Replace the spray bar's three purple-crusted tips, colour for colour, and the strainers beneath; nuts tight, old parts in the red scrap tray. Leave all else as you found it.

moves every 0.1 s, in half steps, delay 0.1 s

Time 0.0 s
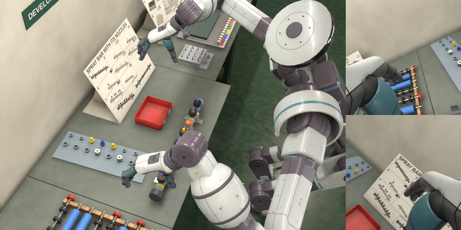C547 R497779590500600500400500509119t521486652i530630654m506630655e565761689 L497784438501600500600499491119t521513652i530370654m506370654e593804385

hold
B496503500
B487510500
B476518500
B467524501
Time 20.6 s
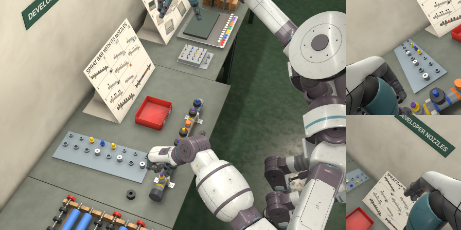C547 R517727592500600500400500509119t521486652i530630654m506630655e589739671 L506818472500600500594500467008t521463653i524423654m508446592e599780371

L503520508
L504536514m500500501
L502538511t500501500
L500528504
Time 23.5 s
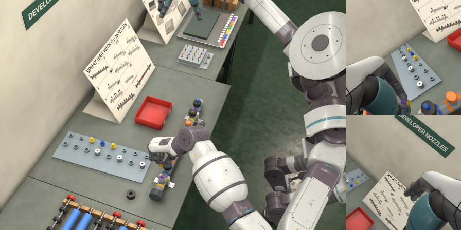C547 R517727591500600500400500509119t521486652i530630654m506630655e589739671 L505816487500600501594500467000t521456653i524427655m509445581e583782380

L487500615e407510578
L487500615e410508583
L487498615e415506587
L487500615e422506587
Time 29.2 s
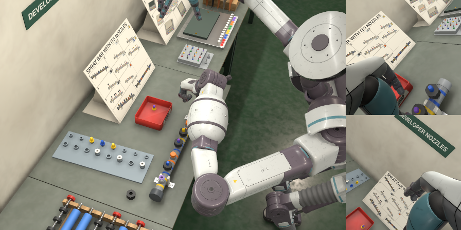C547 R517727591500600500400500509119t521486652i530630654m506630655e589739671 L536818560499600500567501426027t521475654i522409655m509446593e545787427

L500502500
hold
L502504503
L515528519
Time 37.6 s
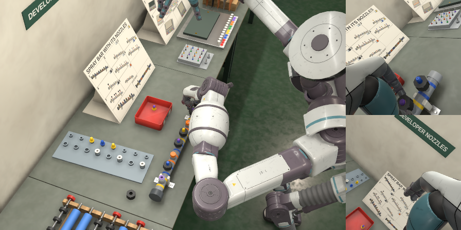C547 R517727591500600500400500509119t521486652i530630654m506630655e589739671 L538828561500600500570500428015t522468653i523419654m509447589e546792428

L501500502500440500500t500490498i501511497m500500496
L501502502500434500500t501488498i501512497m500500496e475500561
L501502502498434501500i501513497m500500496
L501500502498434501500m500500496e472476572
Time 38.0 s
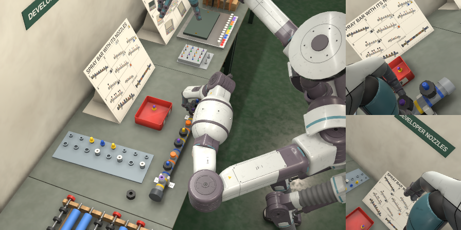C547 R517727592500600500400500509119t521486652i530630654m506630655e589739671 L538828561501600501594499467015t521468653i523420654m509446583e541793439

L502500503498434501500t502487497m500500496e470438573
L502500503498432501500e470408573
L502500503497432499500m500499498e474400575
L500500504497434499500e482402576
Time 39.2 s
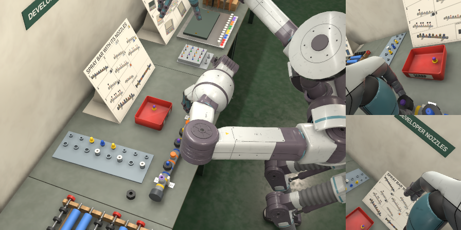C547 R517727592500600500400500509119t521486652i530630654m506630655e589739671 L538826562500600500593500538015t521468653i523419655m509445579e535760461

hold
hold
L500492500e502484499
L500484500e503468498
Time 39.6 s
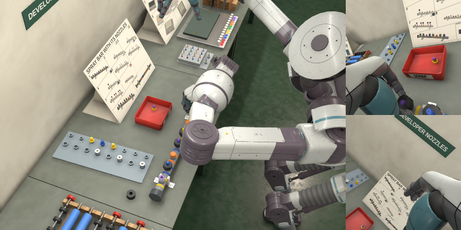C547 R517727592500600500400500509119t521486652i530630654m506630655e589739671 L538826561500600500593500538015t521468653i523419655m509445579e535759461

L501478502e504460500
L501474502e507456503
L499466506500504500500e509442504
L496460517500508500500e509450506
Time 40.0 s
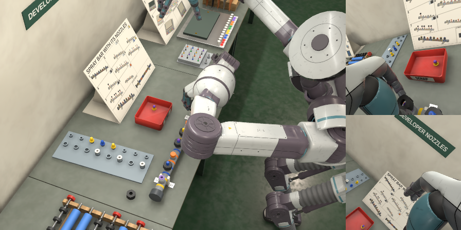C547 R517727592500600500400500509119t521486652i530630654m506630655e589738671 L538820562500600500593500537015t521468653i523419655m509445579e537749462

L487468546500516500500e503474527
L476480574500522500500e498486546
L472496591500526500500e495500555
L470502599500528500500e494506558
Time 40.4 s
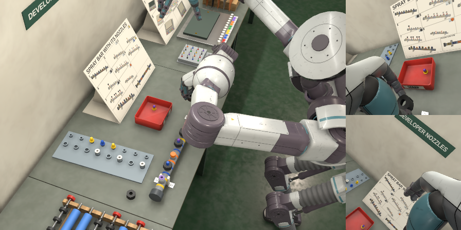C547 R517727592500600500400500509119t521486652i530630654m506630655e589739671 L534816576500600499597500523015t521468653i523419655m509445579e537746470

L469514597503530501500e495512560
L472532591503530501500e495522553
L478560570503528501500e493538538
L484584550503528501500e491550520
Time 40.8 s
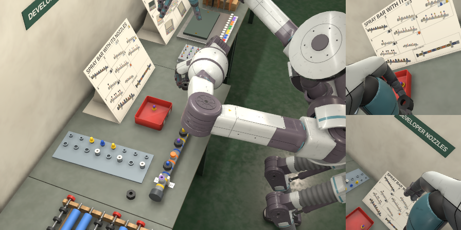C547 R517727592500600500400500509119t521486652i530630654m506630655e589738671 L528822594501600499600499502015t521468653i523419655m509445579e536750482

L488596534504528502500e491558508
L490594525504526502500e492556503
L493578519503518501500
L497560514
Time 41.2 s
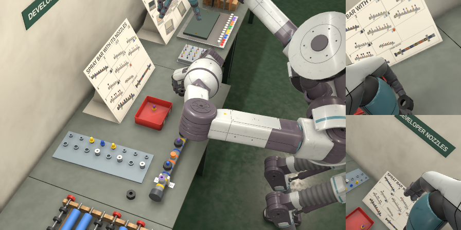C547 R517727591500600500400500509119t521486652i530630654m506630655e589739671 L526841601501600499599499484015t521468653i523419655m509445579e534760485

L498540508501502502500
L499524506t501491498i501510497m500499500
Lt500497499i500503499
Lt500501500i500499500m500501500
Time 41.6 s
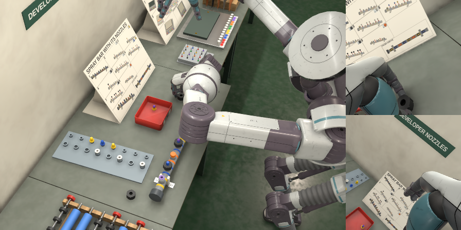C547 R517727592500600500400500509119t521486652i530630654m506630655e589739671 L526847602500600499599500483016t521468653i523419655m509445579e534765486

Lm500501500
Li500499500
Lt500501500
Lt500503500i499497500
Lt500507500i499492500m500500504
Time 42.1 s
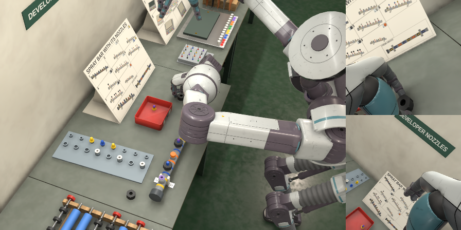C547 R517727592500600500400500509119t521486652i530630654m506630655e589739671 L526847602500600500599500483019t521470653i523416655m509446579e534765486

Lt500507500i499491500m500500507
Lt500504500i499495499m500499509
Lt500500501m500500508
Lt500499500m500500506
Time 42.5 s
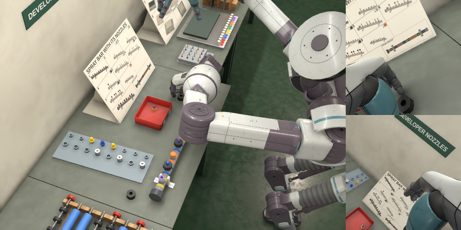C547 R517727592500600500400500509119t521486652i530630654m506630655e589739671 L526847602500600500599500483029t521476653i522409654m509445588e534765486

Lm500500503
Li500500501m500500502
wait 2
Lm500500501
L500496500
L500474500500502500500e501480494
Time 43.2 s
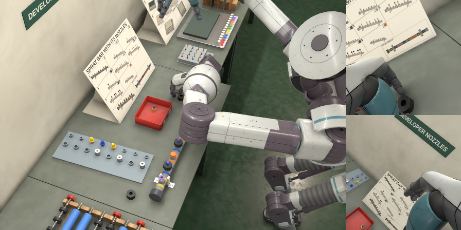C547 R517727592500600500400500509119t521486652i530630654m506630655e589739671 L526847602500600500599500483028t521475653i522408655m509446592e534764486

L500448500t500499500i500504499e503464493
L500420500500504500500t500496500i501507499e504452488
L502406496500506500500t500492500i501510500e505448478
L505402482500508500500t500490500i501506500e506446461
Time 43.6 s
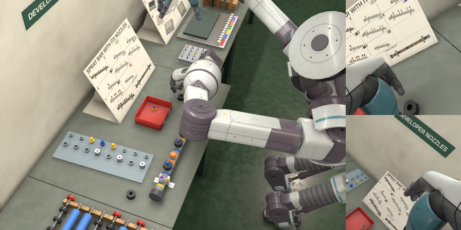C547 R517727592500600500400500509119t521486652i530630654m506630655e589739671 L526834602500600500598500481023t521473653i522413654m509446593e535755483

L510412460500510500500t500492500e508448445
Re504496502 L518442432499510498500t500497500i500503500e507464422
L525472408499508498500t500502500i500499500e507484403
L526494396499508498500t500498499i500504499m500500499e510498389
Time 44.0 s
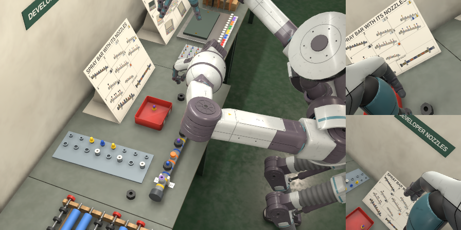C547 R517727592500600500400500509119t521486652i530630654m506630655e589738671 L529818591500600500597500474012t521465653i523419655m509446593e536747468

L528502395501508497500t500500501i500501500m499500500e517502388
L527504400499508498500t500499500e520498390
L526504406499508498500t501495499i501505499m500500498e526498399
L522502422499506498500t500499500i500500501m500500501
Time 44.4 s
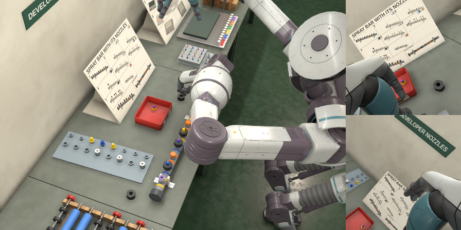C547 R517727591500600500400500509119t521486652i530630654m506630655e589738671 L535818570499600500595501468011t521464653i523420655m508446592e541747445

L518502442499504498500t500498500i500501500m501500500
L509502469t500493499i500506499m500500498
Lt500501500i500499500m500500501
Lm500500501
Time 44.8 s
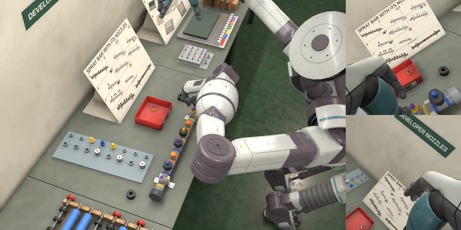C547 R517727591500600500400500509119t521486652i530630654m506630655e589738671 L538818559500600501594500466003t522459652i524425654m509446591e543748436

hold
L500504500
L500520504
L502536511
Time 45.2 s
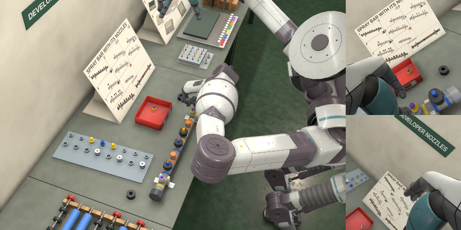C547 R517727592500600500400500509119t521486652i530630654m506630655e589738671 L538819559500600500594500466010t522463653i524421655m509446593e543749437

L502538511e491518515
L500528504e495512508
L500514500e498506501
hold
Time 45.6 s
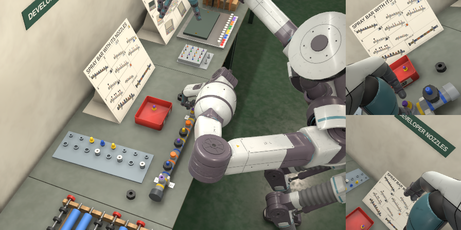C547 R517727592500600500400500509119t521486652i530630654m506630655e589738671 L538826561500600500594500466010t522463653i524421655m509446593e542752439

hold
Lt500499500i500502500
Lt500496500i500505500
hold
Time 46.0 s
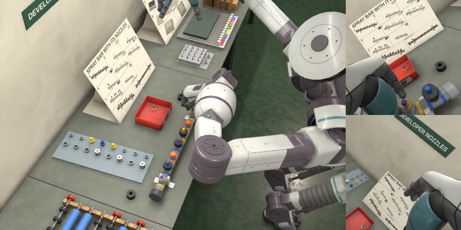C547 R517727592500600500400500509119t521486652i530630654m506630655e589738671 L538826561500600500594500466009t522463653i524421655m509446593e542752439

Lt500496500i501505500
Lt500497500i501505500
Lt500497500i501505500
Lt499497500i500505500
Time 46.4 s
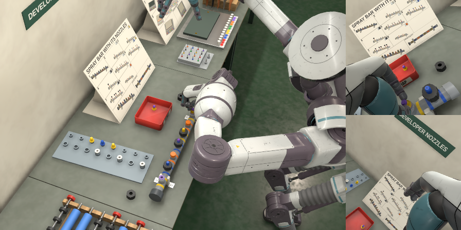C547 R517727592500600500400500509119t521486652i530630654m506630655e589738671 L538826561500600500594500466001t522459653i524428655m509446593e542752439

Lt500498500i500503499
Lt501495499i501505498m500500496
Lt501495498
Lt501492498i501507498m500500496
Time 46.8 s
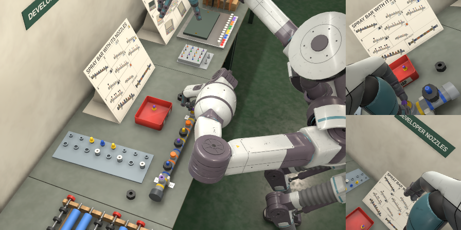C547 R517727592500600500400500509119t521486652i530630654m506630655e589738671 L538826561500600500594500466000t521458653i524429655m509446590e542752439

Lm500500496
Lm500500496
Lt501494498m500500496
hold
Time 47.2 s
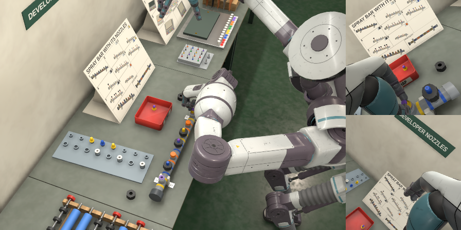C547 R517727592500600500400500509119t521486652i530630654m506630655e589738671 L538826561500600500594500466000t521457653i524429655m509446585e542752439

Lm500500497
L500494500
L500486500t501494499m500499498
L497466499
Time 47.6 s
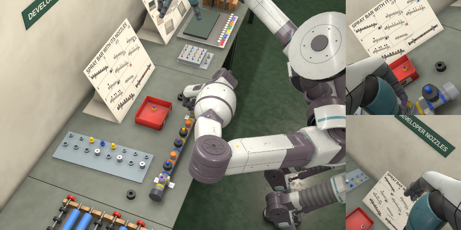C547 R517727592500600500400500509119t521486652i530630654m506630655e589738671 L538825561500600500594500466000t521458653i524429655m509446582e542752438

L488452500
L458456501e509474492
L426470499e508484490
L406484500e504500491
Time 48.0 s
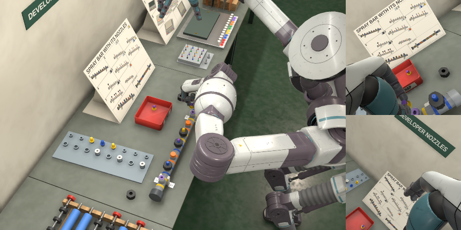C547 R517727592500600500400500509119t521486652i530630654m506630655e589738671 L532817561500600500594500466000t521458653i524430655m509445581e543747437

L397496501e500510496
L394500501e497514499
L396502500e495512503
L396504500e494516509
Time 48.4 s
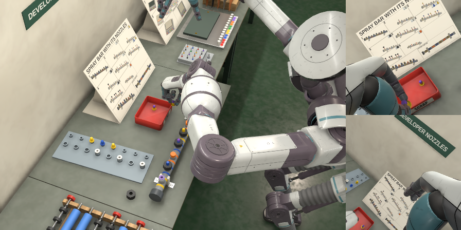C547 R517727592500600500400500509119t521486652i530630654m506630655e589738671 L510816561501600500594499466000t521458653i524430655m509445581e543749437

L400510499e493516511
L417534500
L436554500
L460564500
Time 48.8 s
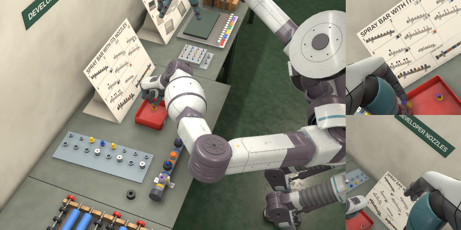C547 R517727591500600500400500509119t521486652i530630654m506630655e589738671 L491820562501600500594499466000t521458653i524430655m509445581e541755440

L477552501
L493532500
Le498502501
hold
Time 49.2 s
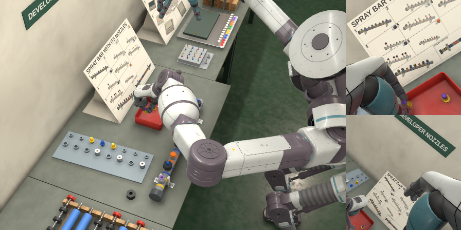C547 R516727592500600500400500509119t521486652i530630654m506630655e589738671 L486829562501600500594499466000t521458653i524430655m509445581e540759440

L501500502
hold
hold
L500522500
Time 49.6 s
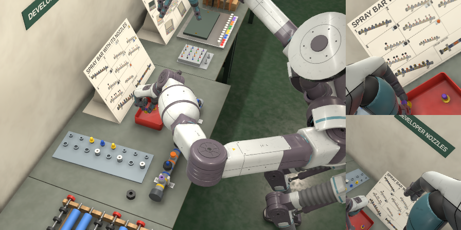C547 R517727592500600500400500509119t521486652i530630654m506630655e589739671 L487829562500600500594500466000t521458653i524430655m509445581e540759440

L500544500
L500558500e496528505
L500554500e498520504
L500542500
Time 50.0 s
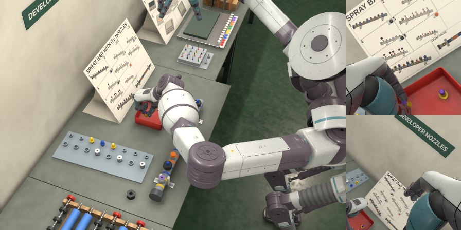C547 R517727592500600500400500509119t521486652i530630654m506630655e589738671 L487838562501600500594499466000t521458653i524430655m509445581e539764441

L502528499t502495499i501504499
L502516499t500498500i500501500
Lt500501500i500499500
hold
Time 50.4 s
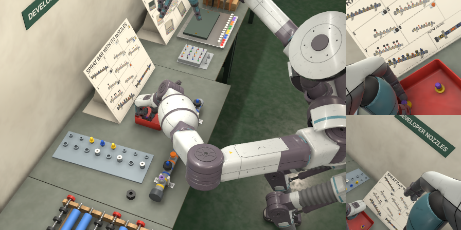C547 R517727592500600500400500509119t521486652i530630654m506630655e589738671 L487844562501600500594500466001t521458654i524428655m509445581e539766441

Lt500501500
Lt500501500i500499500
Lt500503500i499497500
Lt500505500i499495500
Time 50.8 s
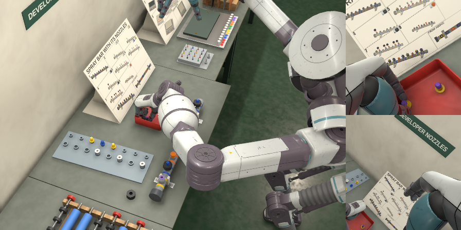C547 R517727592500600500400500509119t521486652i530630654m506630655e589738671 L487844562500600500594500466003t521460654i524427655m509445581e539766441

L498492501t500501500i499497500m500500503
L500468500t500503500i499496500m500499504
L500442500498504501500t500505500i499494500m500498505
L502418499498512501500t500509500i499491500m500501507e509452487
